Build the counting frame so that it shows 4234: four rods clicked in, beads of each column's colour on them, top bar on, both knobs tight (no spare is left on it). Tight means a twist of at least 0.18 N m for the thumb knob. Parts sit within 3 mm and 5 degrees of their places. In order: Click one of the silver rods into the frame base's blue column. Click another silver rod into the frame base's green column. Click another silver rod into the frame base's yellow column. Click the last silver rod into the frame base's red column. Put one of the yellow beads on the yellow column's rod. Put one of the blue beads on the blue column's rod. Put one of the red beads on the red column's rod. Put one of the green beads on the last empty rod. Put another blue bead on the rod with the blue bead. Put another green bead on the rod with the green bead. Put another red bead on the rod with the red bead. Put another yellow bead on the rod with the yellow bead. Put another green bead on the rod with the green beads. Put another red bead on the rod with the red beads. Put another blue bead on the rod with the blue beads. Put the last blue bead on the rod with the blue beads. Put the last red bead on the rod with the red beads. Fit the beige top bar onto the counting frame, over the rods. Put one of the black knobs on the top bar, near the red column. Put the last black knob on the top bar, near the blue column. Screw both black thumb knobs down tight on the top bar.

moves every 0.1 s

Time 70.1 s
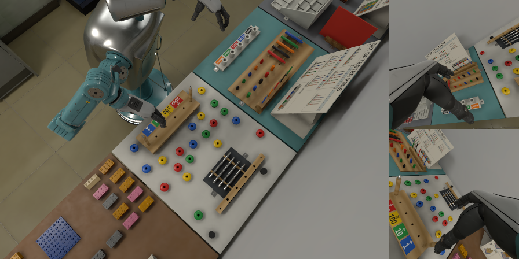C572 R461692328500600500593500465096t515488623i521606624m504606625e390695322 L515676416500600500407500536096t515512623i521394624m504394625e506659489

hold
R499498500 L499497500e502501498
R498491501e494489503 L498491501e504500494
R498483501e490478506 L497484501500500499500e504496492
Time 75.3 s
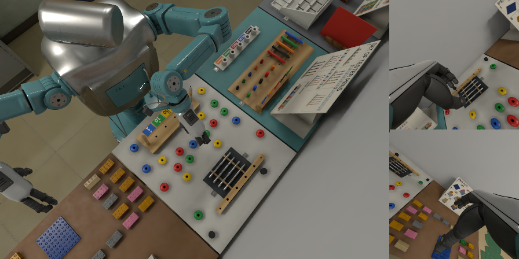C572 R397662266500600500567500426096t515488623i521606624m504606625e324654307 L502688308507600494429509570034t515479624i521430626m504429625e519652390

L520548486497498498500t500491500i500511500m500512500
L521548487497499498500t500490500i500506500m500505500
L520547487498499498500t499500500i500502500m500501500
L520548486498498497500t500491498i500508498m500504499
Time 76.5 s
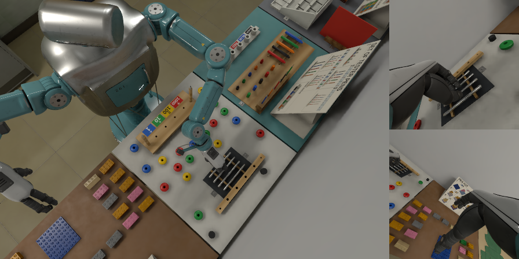C572 R397662266500600500567500426096t515488623i521606624m504606625e324654307 L525746292515598487427520565011t515466624i521441625m504440625e524686383

L502516499m500499500e499509499
L500508500
L500503500
hold
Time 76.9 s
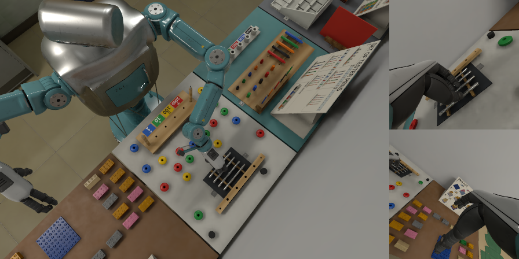C572 R397662266500600500567500426096t515488623i521606624m504606625e324654307 L525749292516598487427521565013t515467625i521440625m504439625e524689382

L500500500
hold
L501504499
L501509499
L502514498
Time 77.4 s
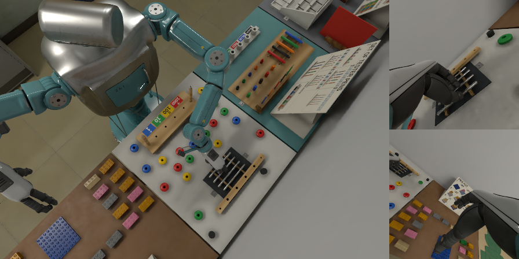C572 R397662266500600500567500426096t515488623i521606624m504606625e324654307 L525751292515598487427520565013t515467625i521440625m504439625e524690382

L502515498
L502513499
L501510499
L501505499
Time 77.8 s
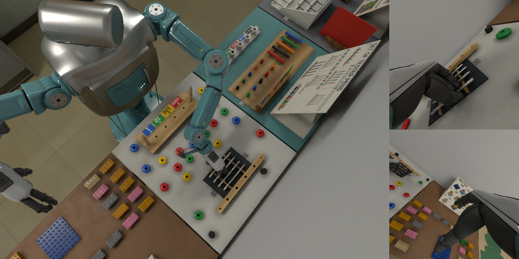C572 R397662266500600500567500426096t515488623i521606624m504606625e324654307 L526756291515598486427521565012t515467625i521440625m504440625e523693381

hold
hold
Lt500496500i500503500m500502500
Lt500494500i500505500m500505500
Li500506500
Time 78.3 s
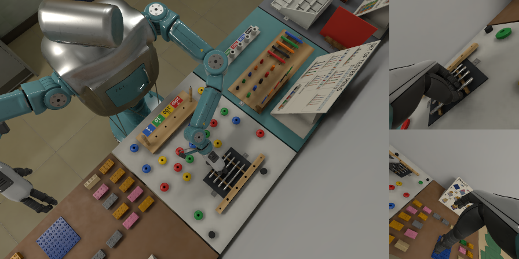C572 R396662266500600500567500426096t515488623i521606624m504606625e324654307 L526756291515598486427520565008t515465625i521442626m504441625e523694381

L501501500t500499500i500506500m500505500
Lt500498499i500502500m500501500
Lt500492497i499504498m500501499
Lt501486496i499506497m500502499
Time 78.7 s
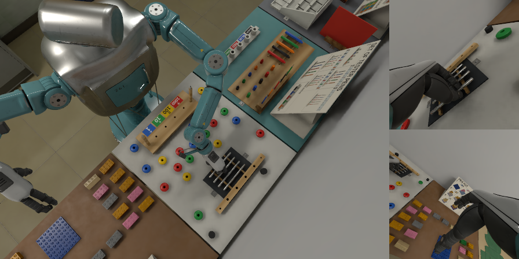C572 R396662266500600500567500426096t515488623i521606624m504606625e324654307 L526756291515598486427520565005t515464625i521445626m504444625e523694381

Lt501483494i499508496m500503498
L501499500t501485495
L501493500m500504498
L500485500499500500500
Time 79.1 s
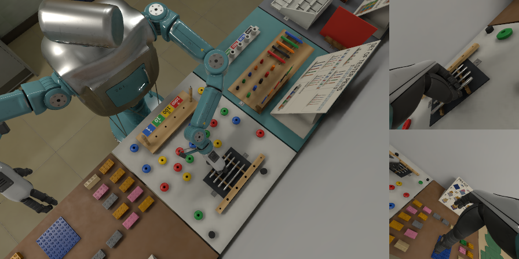C572 R397663266500600500567500426096t515488623i521606624m504606625e324654307 L526755291516598486427521565003t515462624i521445625m504444625e523693381

L497475501499501502500e505484505
L494469504499503504500e507479508
L488472508499506508500
L483480511499509513500
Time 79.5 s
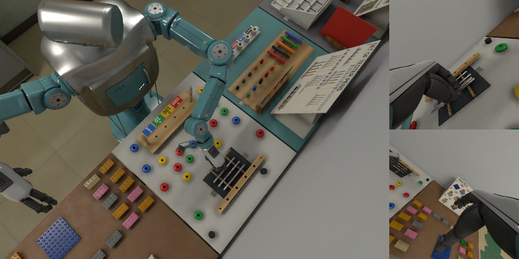C572 R396662266500600500567500426096t515488623i521606624m504606625e324654307 L523744293509598484429517568003t515462624i521445625m504444625e526686385

L481487512499510515500
L481491512499511516500
L481493511499511516500
L481493511498511516500
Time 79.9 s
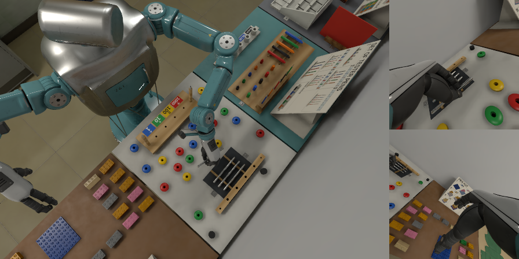C572 R397662266500600500567500426096t515488623i521606624m504606625e324654307 L513739299481597483439502579003t515462624i521445625m504444625e532686394

L482493511498511516500
L483493511499510516500
L483493510499510516500
L483493509499511516500e505505512
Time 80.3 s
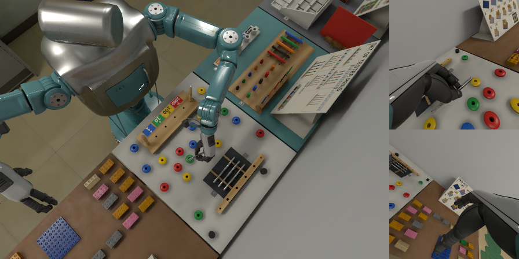C572 R397662266500600500567500426096t515488623i521606624m504606625e324654307 L505736303457589486453491588003t515462624i521445625m504444625e536688401

L484494509499511516500
L484494509498511516500
L484495510498511516500
L483495510499511516500
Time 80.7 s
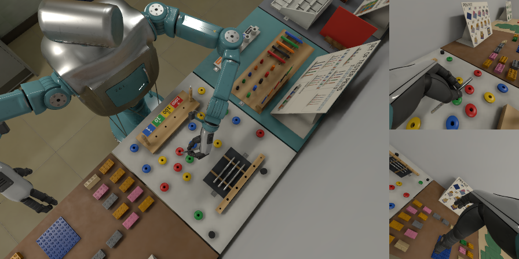C572 R397662266500600500567500426096t515488623i521606624m504606625e324654307 L497733308436577493471485594003t515462624i521445625m504444625e537693405

L483495509499510515500
L483494509499510515500
L483494509498511516500
L482495509498511516500
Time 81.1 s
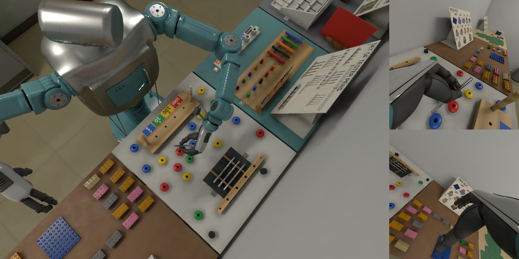C572 R397662266500600500567500426096t515488623i521606624m504606625e324654307 L489730312420560502489482598003t515462624i521445625m504444625e536701406

L482495508499511516500
L482495508499511516500
L481495509499511516500
L481495509498510515500
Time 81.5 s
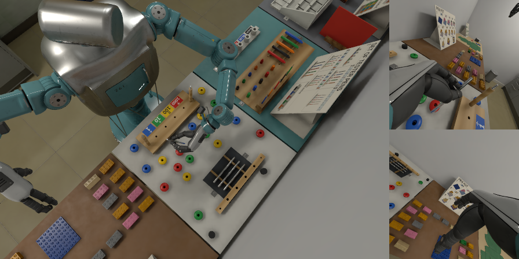C572 R397662266500600500567500426096t515488623i521606624m504606625e324654307 L482727316411543513507483598003t515462624i521445625m504444625e534710405

L480494509498510515500e492516494
L480494509499511516500e491516493
L479494510499511516500
L479495510499511516500
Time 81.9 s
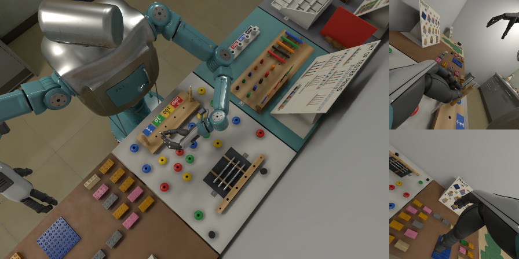C572 R397663266500600500567500426096t515488623i521606624m504606625e324654307 L472724321406520529527490596003t515462624i521445625m504444625e530717402

L478494510498511515500
L478495510498510514500
L480502510499508512500
L483509510500506509500e485523499
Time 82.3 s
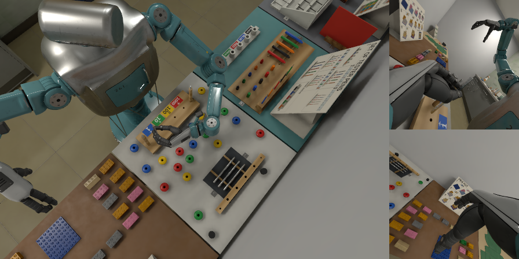C572 R396662266500600500567500426096t515488623i521606624m504606625e324654307 L463722325409503541541499591003t515462624i521445625m504444625e524725399

L488512508500504505500
L492512505
L497508502
L499503501500500500500
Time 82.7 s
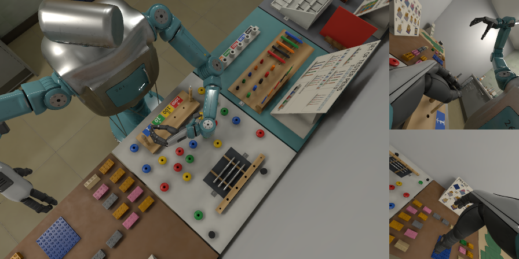C572 R397662266500600500567500426096t515488623i521606624m504606625e324654307 L461726327410501543543500590003t515462624i521445625m504444625e521731400

hold
hold
L500503500
L499505500500500499500
L499506500
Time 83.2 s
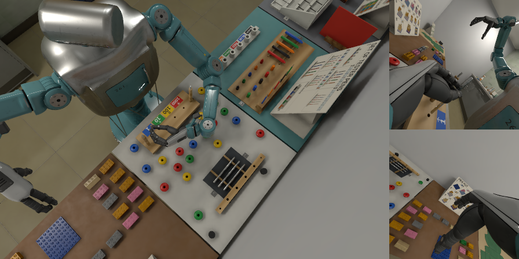C572 R397662266500600500567500426096t515488623i521606624m504606625e324654307 L460727328410501543543500590003t515462624i521445625m504444625e520731400

L499505500500500499500
L500503500
L500501500
hold
hold
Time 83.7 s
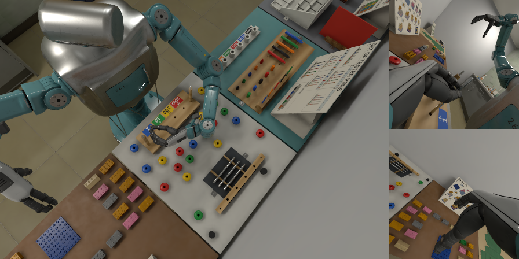C572 R397662266500600500567500426096t515488623i521606624m504606625e324654307 L460729328410502543543500590003t515462624i521445625m504444625e520731400

L500501501
L501501501
L501502500
L501502500
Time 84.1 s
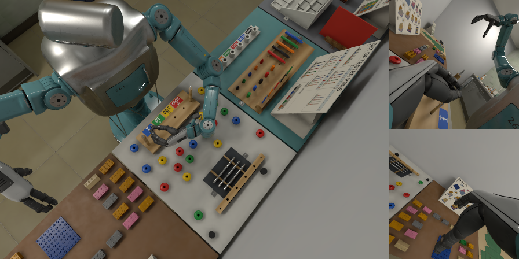C572 R397662266500600500567500426096t515488623i521606624m504606625e324654307 L460729328410502543543500590003t515462624i521445625m504444625e520731400

L500502500
L500502500
L500502500
L500502500
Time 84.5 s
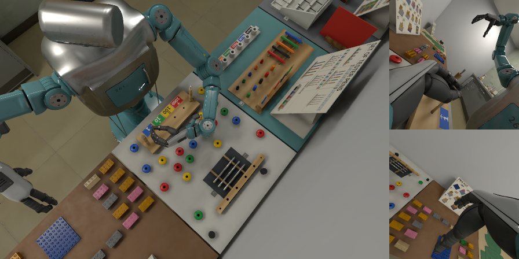C572 R397662266500600500567500426096t515488623i521606624m504606625e324654307 L461730328410502543543500590003t515462624i521445625m504444625e520732400

hold
hold
Lm501505497
hold
Lt501483494i499511496m501506497
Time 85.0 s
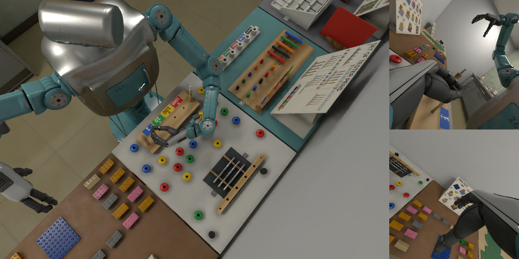C572 R397662266500600500567500426096t515488623i521606624m504606625e324654307 L461730328410502543543500590003t515463624i521445625m504444625e520732400

L500503500t503471487i499518492m500510495
L500506500t505462479i498525487m500514493
L500508500t505462479
L500509500t505461478i493521488
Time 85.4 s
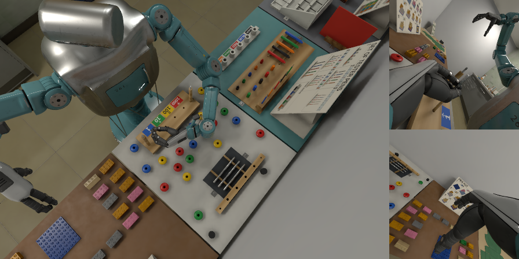C572 R397662266500600500567500426096t515488623i521606624m504606625e324654307 L460732328410502543543500590000t513453621i522451623m503450622e519733400

L500511500t507471483i497519490m501507497
L501514499i498520489
L502511499
Lt507471483i498522488
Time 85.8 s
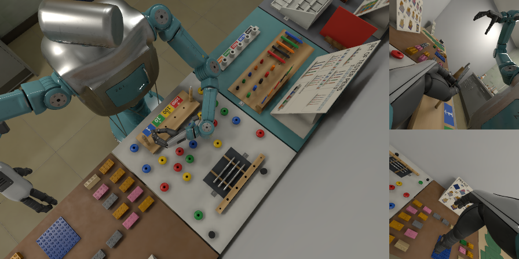C572 R396662266500600500567500426096t515488623i521606624m504606625e324654307 L460736328410502543543500590000t513452621i521449624m503450623e518734400

hold
Lt507471482m502508496
hold
hold
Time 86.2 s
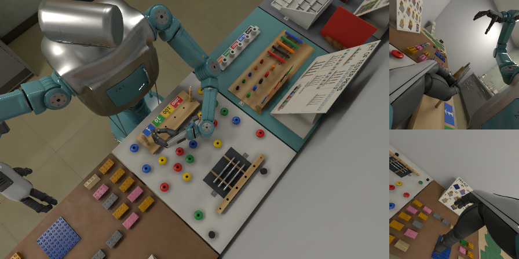C572 R396662266500600500567500426096t515488623i521606624m504606625e324654307 L460736328410502543543500590000t514452621i521449624m505450623e518734400

Lt503484493i499512495m500504498
Lt499500500i500501500m499501500
Lt499501500i499500500m499499500
Lt499501499i498499499m499498499
